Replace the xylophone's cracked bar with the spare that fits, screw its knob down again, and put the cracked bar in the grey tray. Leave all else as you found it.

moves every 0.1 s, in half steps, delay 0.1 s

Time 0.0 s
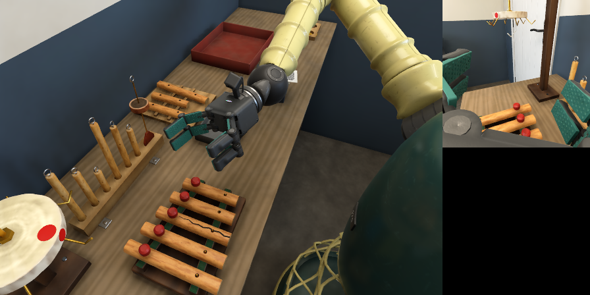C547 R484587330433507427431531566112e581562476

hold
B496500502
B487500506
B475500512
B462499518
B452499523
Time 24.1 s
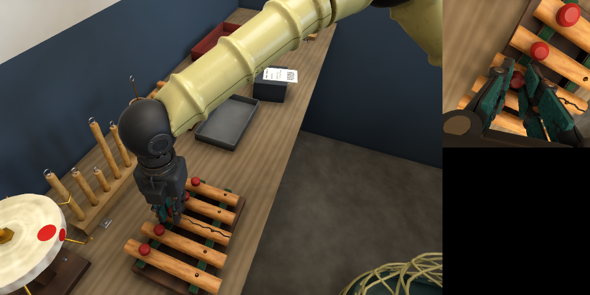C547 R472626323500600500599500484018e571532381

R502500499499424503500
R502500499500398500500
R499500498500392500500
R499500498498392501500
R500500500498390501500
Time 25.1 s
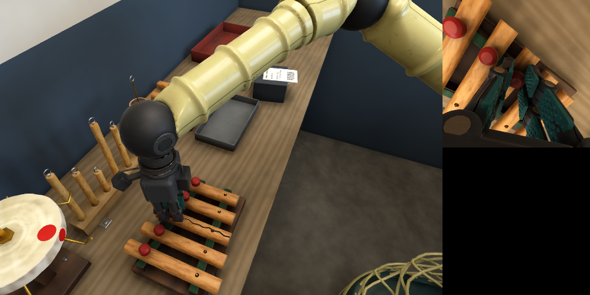C547 R472626323500600501494499600018e567548395

R500500500497392499500
R500500500498394501500
R502500499498396501500
R501500497498398501500
R501500497500396500500
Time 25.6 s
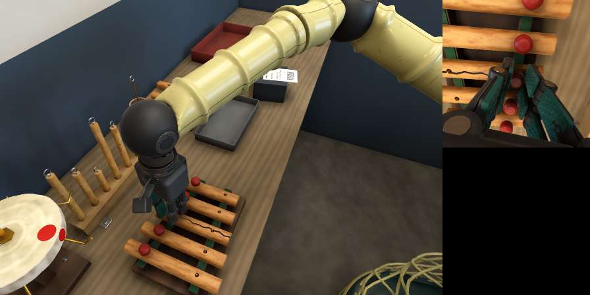C547 R472626323500600500413499549018e565557400

R501500497500396500500
R501500497498398501500
R502500499498398501500
R502500499500396500500
R502500499500396500500
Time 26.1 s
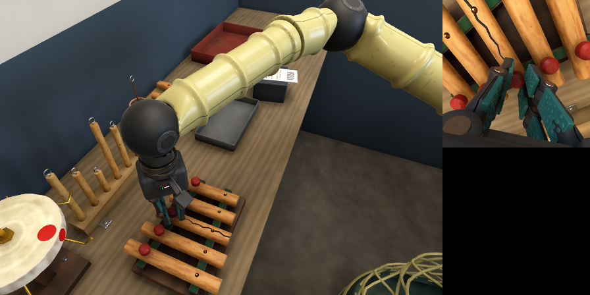C547 R472626323499600500410500456018e563564402

R501500497500398500500
R501500497500398500500
R501500497498396501500
R502500499498396501500
R502500499500396500500
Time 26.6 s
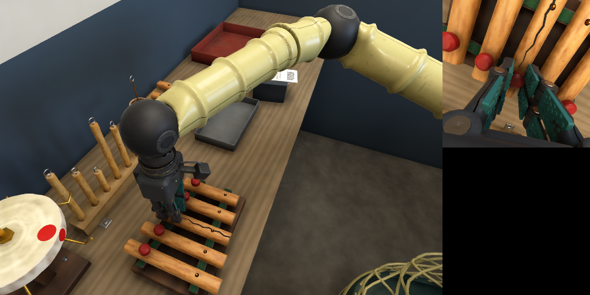C547 R472626323500600500486500401018e562569403

R501500497500404500500
R501500497498442501500
R501500497498478501500
hold
hold
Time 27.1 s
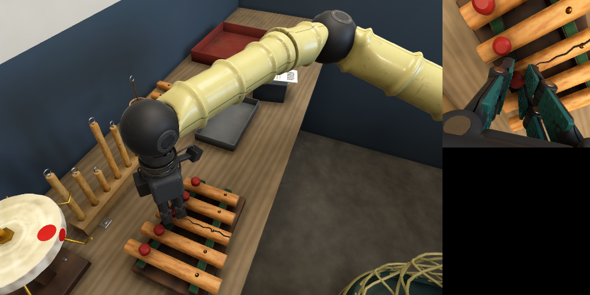C547 R472626323500600500541500409018e562573404

R502500499500502500514
R502500499500502500505
hold
hold
R499500498500506500500
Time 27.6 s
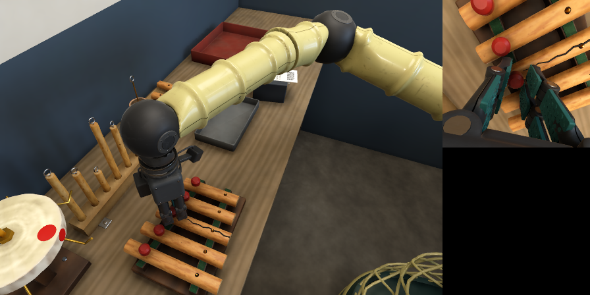C547 R472626323500600500540500408023e562573404

R500498500500542500500
R500498500500582500500
R501498502500600500500
R500498500499602498500
R500498500499602498500
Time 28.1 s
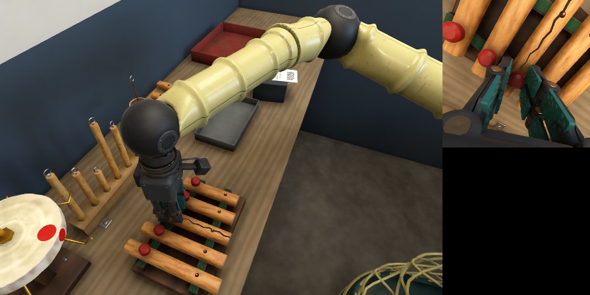C547 R472626323500600500481500402023e562570404

R500498500500602500500
R500500500500602500500
R500498500500604500500e503484496
R500498500499604498500
R500500500499602498500
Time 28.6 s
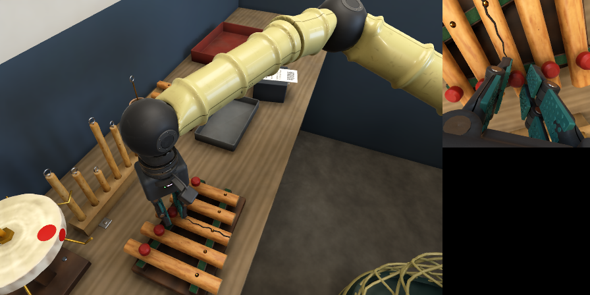C547 R472626323500600500408500460023e563564402

R500500500500602500500
R502498499500604500500
R502498499501602497500
R500500500501602497500
R499500498500604500500
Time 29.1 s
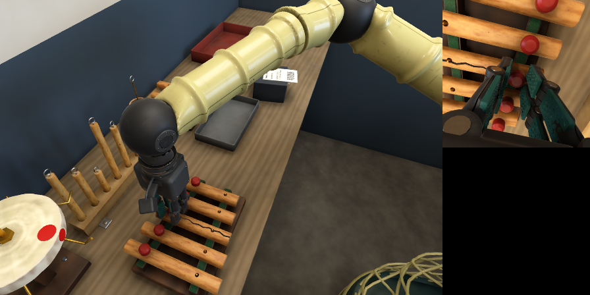C547 R472626323500600500415500553023e565558400

R500498500500606500500
R500498500500608500500
R500500500500606500500
R500498500500606500500
R502498499501608497500
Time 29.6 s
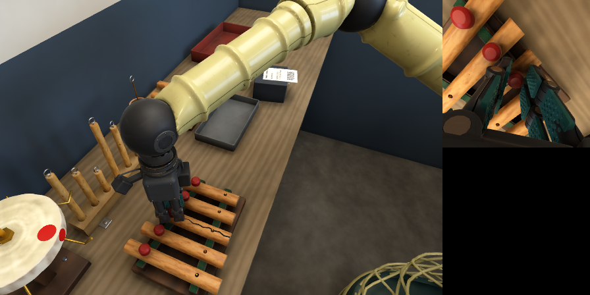C547 R472626324500600500499500600023e566550396

R501498497501608497500
R500500500502608499500
R500498500500608500500
R500500500500608500500
R500500500502608499500
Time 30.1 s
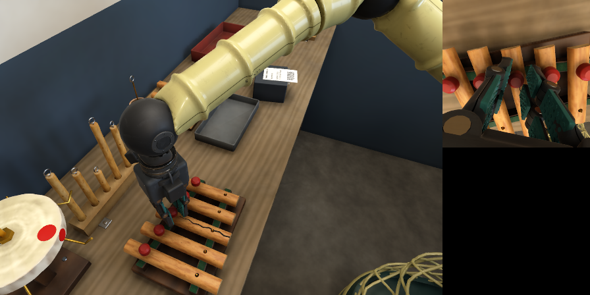C547 R472626324500600500584500553023e569541390

R500500500502608499500
R500498500500592500500
R500498500500550500500
hold
hold
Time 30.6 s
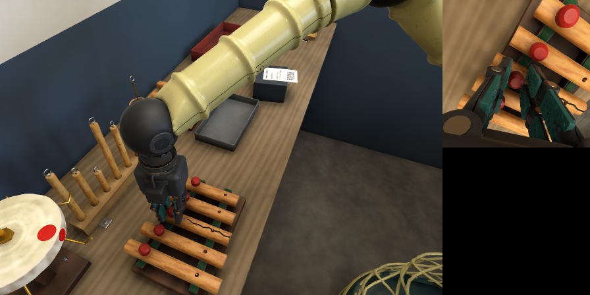C547 R472626324500600500599500484023e571533383

R500498500500500500500
hold
hold
R502500499500500500487
hold
hold
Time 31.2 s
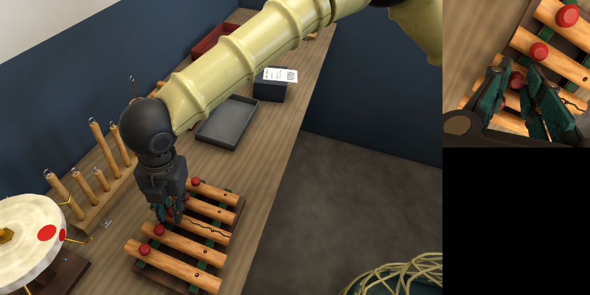C547 R472626324500600500599500483023e571533383

hold
R499498498500482500500
R499498498500440500500
R500498500500406500500
R500498500498394501500
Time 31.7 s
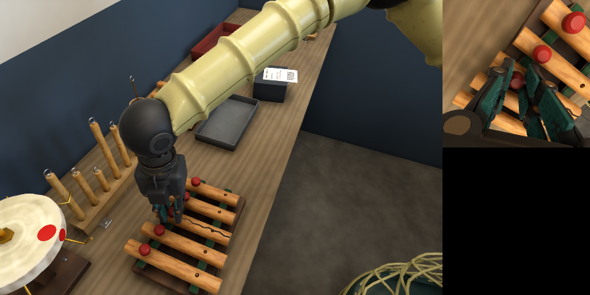C547 R472626324500600500600500504019e570535385

R500498500498392501500
R502498499498392501500
R502498499498392501500
R502498499498392501500
R502498499498392501500
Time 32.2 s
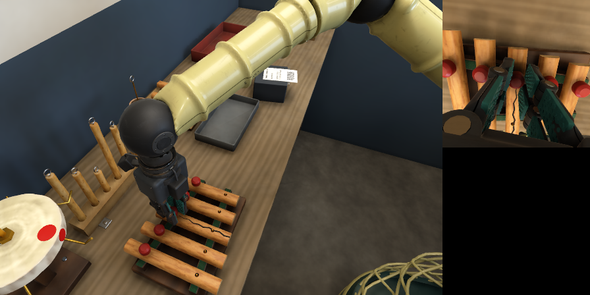C547 R472626324500600500550500587019e568545393

R500498500498392501500
R500498500498392501500
R502498499500392500500
R501498497500392500500
R502498499498396501500
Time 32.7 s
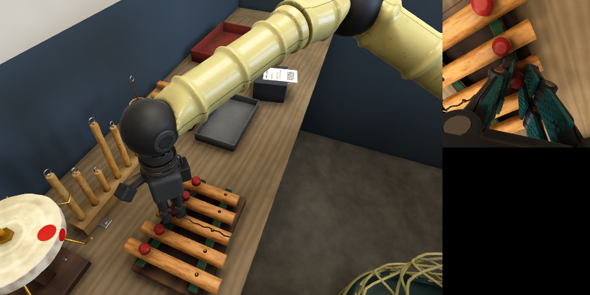C547 R472626324500600500452500588019e566554398

R500498500498396501500
R500498500500398500500
R501498497500396500500
R501498497500396500500
R502498499498396501500
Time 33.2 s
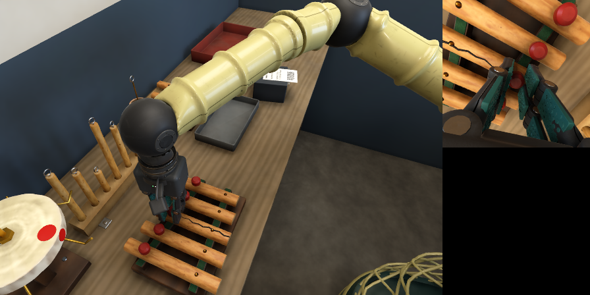C547 R472626324500600500401500510019e564561401

R502498499498398501500
R500500500501398502500
R499500498501396502500
R499500498498398501500
R499500498498398501500
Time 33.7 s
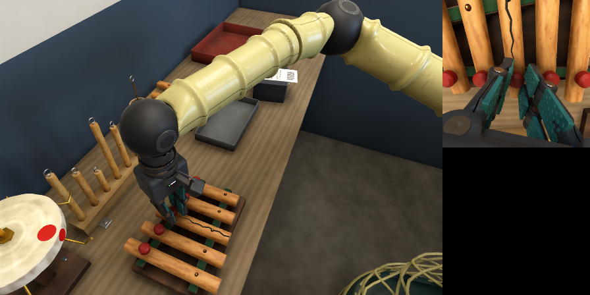C547 R472626324500600501436500423019e563567403

R501500497498396501500
R501500497498398501500
R501500497498398501500
R501500497498422501500
R501500497498464501500
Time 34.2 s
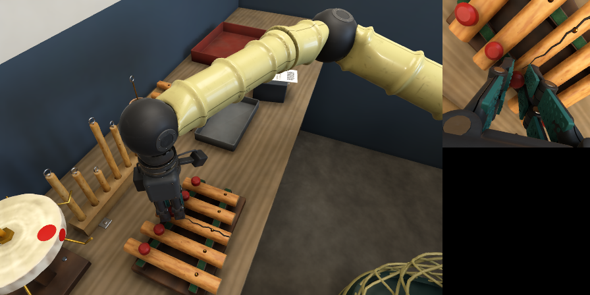C547 R472626324500600500526500404019e562572404

hold
R501500497500500500500
R501500497500502500514
R501500497500502500505
hold
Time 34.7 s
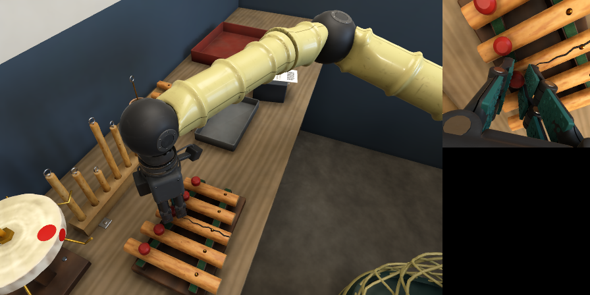C547 R472626323500600500541500409021e562573404

R500500500500526500500
R499498503500568500500
R501498502500596500500
R500498500499604498500
R499500498499604498500
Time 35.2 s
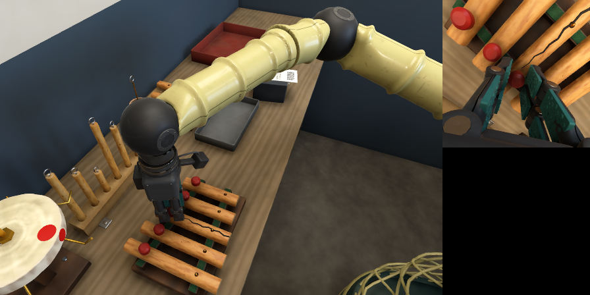C547 R472626324500600500499500400024e562570404

R499498498500602500500
R502498499502602499500e503488496
R503498501499602498500
R500500500499604498500
R500498500500604500500
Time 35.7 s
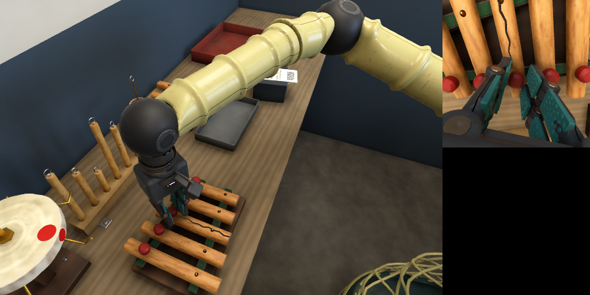C547 R472626323500600500417500444024e563566403

R499498498500604500500
R500500500502602499500
R500500500500602500500
R500500500500602500500
R500498500499604498500
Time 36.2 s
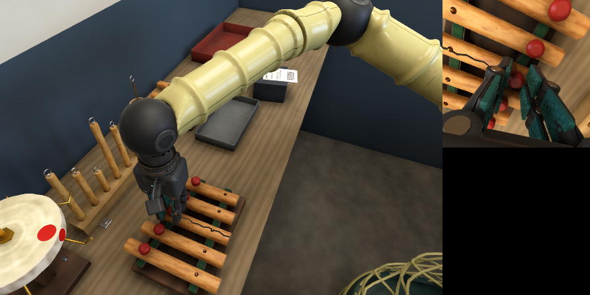C547 R472626324500600500407500537024e564559401

R500498500499606498500
R502500499500606500500
R500498500502608499500
R500498500501608497500
R499498498500608500500
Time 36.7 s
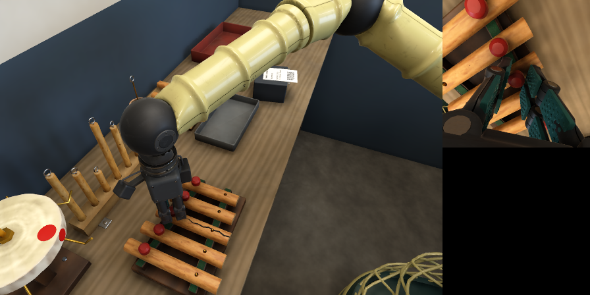C547 R472626324500600500480500598024e566552397

R502500499500608500500
R502498499500608500500
R500500500502608499500
R500498500502608499500
R500498500500608500500
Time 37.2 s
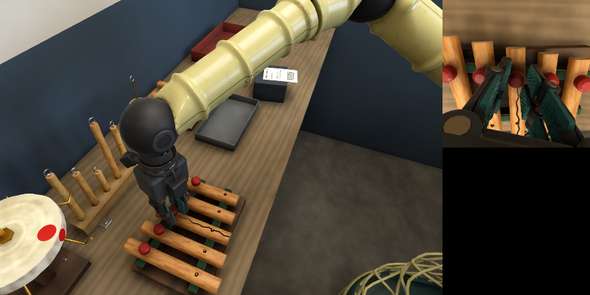C547 R472626324500600500573500568024e568542391

R500498500500608500500
R500500500499602498500
R499500498501568497500
R500498500
R502500499500504500500
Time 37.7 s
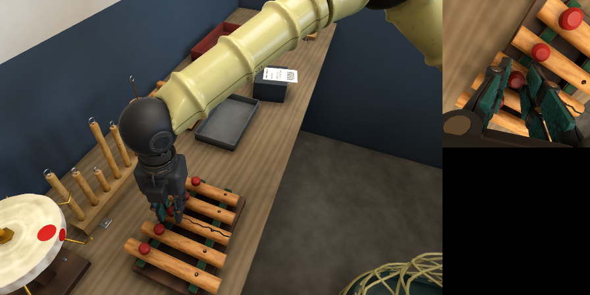C547 R471626324500600500599500485024e570534384

hold
R500500500500500500487
hold
hold
hold
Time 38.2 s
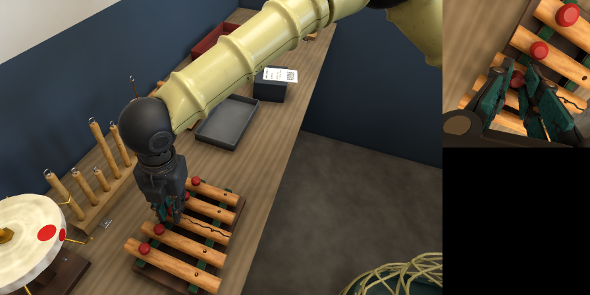C547 R472626324500600500599500483019e570534384

R500500500501494502500
R500500500501458502500
R500500500500418500500
R500500500498396501500
R500500500498392501500
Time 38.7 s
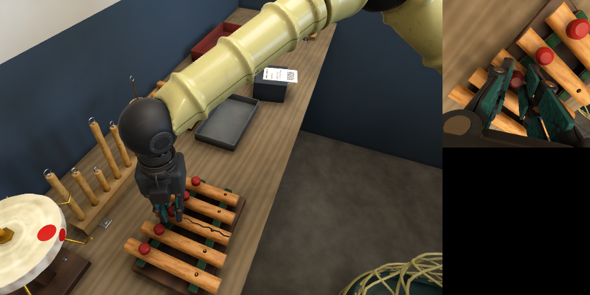C547 R472626324500600501599500514019e569537386

R500500500498392501500
R500500500498392501500
R500500500498392501500
R499500498498392501500
R501500497498392501500
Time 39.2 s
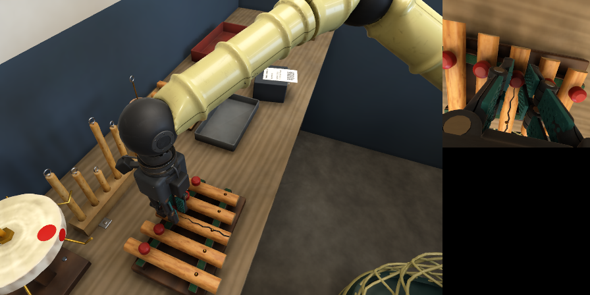C547 R472626324500600501541499591019e567547394

R501500497498394501500
R501500497498394501500
R499500498498392501500
R500500500497392499500
R500500500497392499500
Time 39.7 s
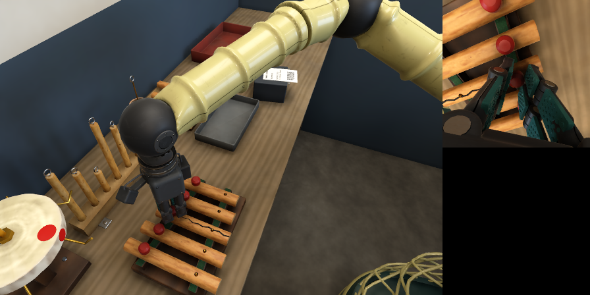C547 R472626324500600501444499583019e565555399

R501500497498396501500
R501500497498396501500
R501500497498398501500
R501500497498398501500
R501500497498398501500
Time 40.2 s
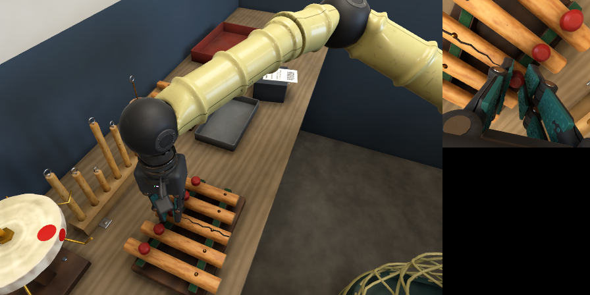C547 R472626324500600500400500499019e564562402

R501500497500398500500
R502500499500398500500
R502500499498398501500
R502500499498398501500
R501500497500400500500
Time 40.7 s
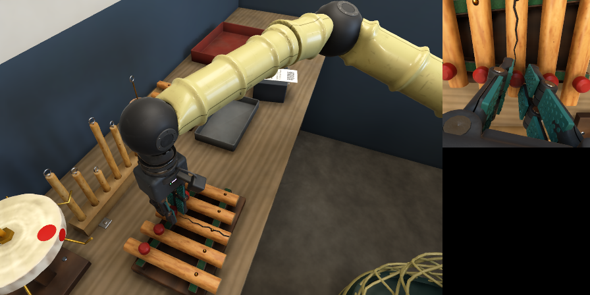C547 R472626324500600500444500417019e563568404

R501500497500398500500
R502500499500398500500
R502500499500408500500
R501498497500432500500
R499496498500460500500
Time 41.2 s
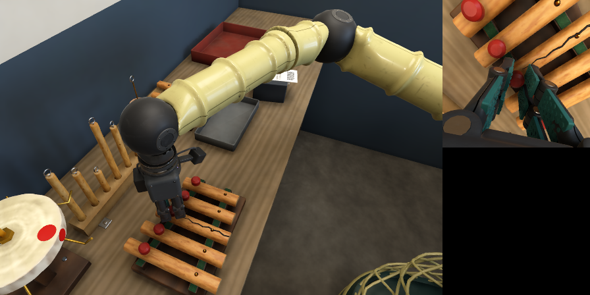C547 R472626324500600500533500405019e562573404

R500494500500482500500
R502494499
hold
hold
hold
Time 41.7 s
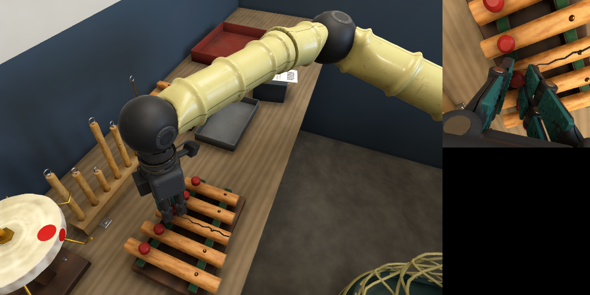C547 R472625323500600500550500413019e561573404

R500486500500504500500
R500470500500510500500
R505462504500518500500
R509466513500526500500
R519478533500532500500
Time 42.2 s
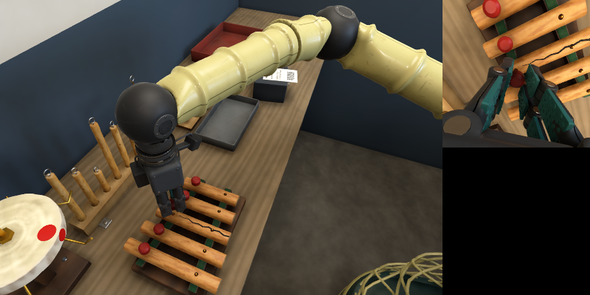C547 R472619324500600500541500409019e562570404

R530488550500534500500
R538494559500536500500
R538500559499536498500
R538500559499534498500
R539500561499534498500e541504553
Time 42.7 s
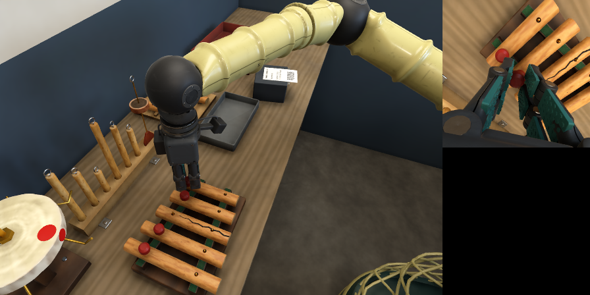C547 R481617338500600500509500400019e571567416

R540498563502536499500e543504552
R539500561502536499500
R539500561499536498500
R538500559499534498500
R533508555501534497500
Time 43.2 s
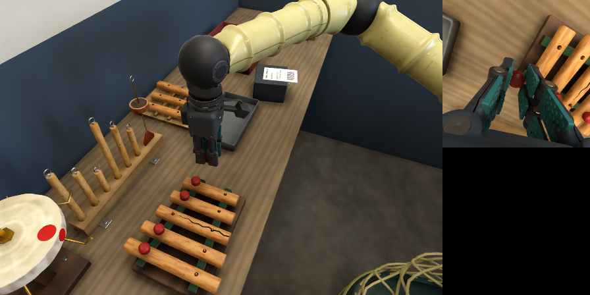C547 R492617355500600500475499403019e584567430

R531518547502536499500
R523534535500536500500
R517550525500534500500
R508568511499534498500
R504576503499534498500
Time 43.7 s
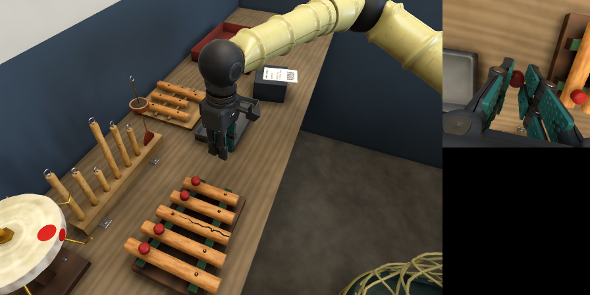C547 R498626366500600500445500416019e593570440

R500568500500528500500
R500552500500522500500
R502536499500512500500
R499522498
R499510498
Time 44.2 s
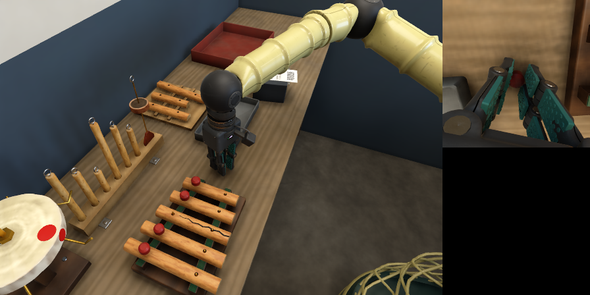C547 R498641366500600500430500429019e593575441

hold
hold
R499504498500500500515
hold
hold
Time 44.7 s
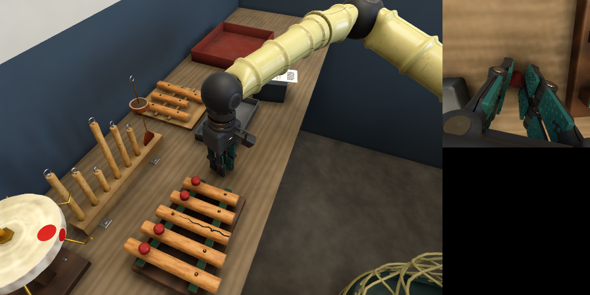C547 R498642366500600500430500429025e593575441

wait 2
R502498499
hold
R500498500
hold
R500488500500502500500e501504502
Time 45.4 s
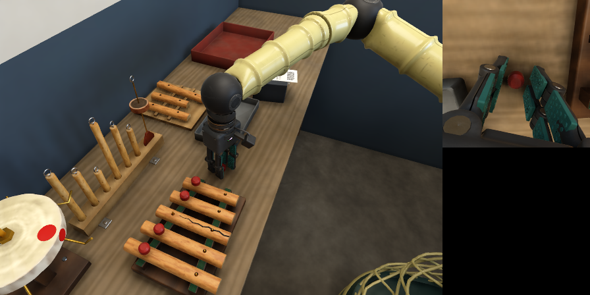C547 R498642366500600500430500429034e593575441

R500470500
R499458498496510502500
R500460496492520506500
R501464497487528509500
R500464500485532510500
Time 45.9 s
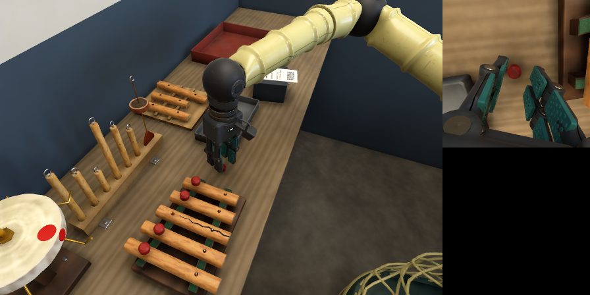C547 R498634365497600496423495437034e595574442

R498464501485532510500
R499466498487532509500
R500468496487532509500
R498468496485532510500
R497470495485532510500
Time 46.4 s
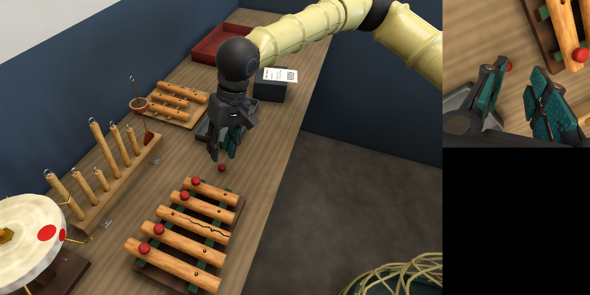C547 R498624365484598485409480465034e602572447

R498472492484532508500
R496476488484532508500
R495478487487532509500
R495480482487532509500
R496482479485530510500e510504506
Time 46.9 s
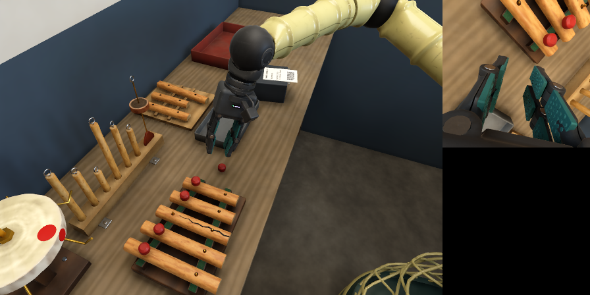C547 R497618363471593479405469497034e608571450

R495486478485530510500
R492490477487532509500
R492492472487532509500
R493494470485532510500
R493496470485532510500
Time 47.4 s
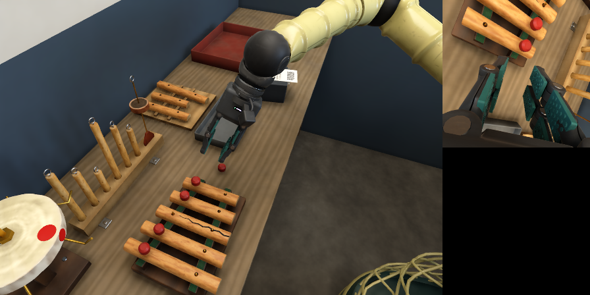C547 R495615356456587478412463530034e609570450

R492498468485532510500
R491498466485532510500
R491498466487532509500
R492498468487532509500
R490500467487532509500e477500487
